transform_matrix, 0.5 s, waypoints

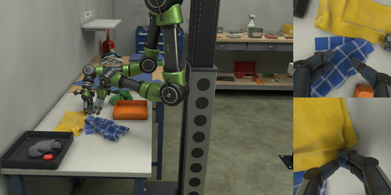R 488 -142 17, 0 1 -100, -17 -99 -1, 0, tips 0 0 142, 12 1 145, -12 3 145. L 410 8 99, 34 0 -94, 16 -99 6, 30, tips 0 24 145, 12 -23 147, -12 -23 147. Base. Camera 141 1305 686, 0 -93 -37, -100 -1 1
right matrix: 0.986 -0.167 -0.004 0.488 -0.167 -0.986 0.008 -0.142 -0.005 -0.007 -1.000 0.017; gripper: 0.000; thumb: 0.000 0.000 0.142; index: 0.012 0.001 0.145; middle: -0.012 0.003 0.145
left matrix: 0.927 0.161 0.339 0.410 0.171 -0.985 0.000 0.008 0.334 0.058 -0.941 0.099; gripper: 0.030; thumb: 0.000 0.024 0.145; index: 0.012 -0.023 0.147; middle: -0.012 -0.023 0.147
base: 0.000 0.000 0.000

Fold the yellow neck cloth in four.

right matrix: 0.986 -0.167 -0.005 0.492 -0.167 -0.986 0.006 -0.159 -0.006 -0.005 -1.000 0.016; thumb: 0.000 0.015 0.134; index: 0.012 -0.012 0.138; middle: -0.012 -0.009 0.139
left matrix: 0.927 0.161 0.339 0.410 0.171 -0.985 0.001 0.008 0.334 0.058 -0.941 0.099
